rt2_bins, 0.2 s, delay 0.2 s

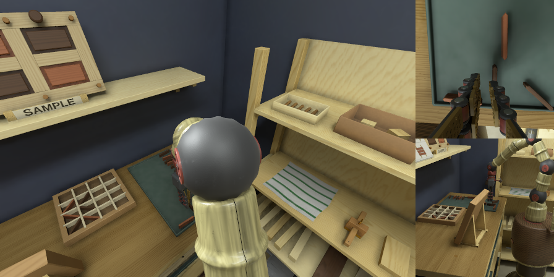R 333 -289 77, 0 1 -100, -27 -96 -1, 13. Base. Camera 15 111 771, 39 -71 -59, -88 -48 0

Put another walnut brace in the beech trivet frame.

0 126 127 125 128 128 128 229 128 128 128
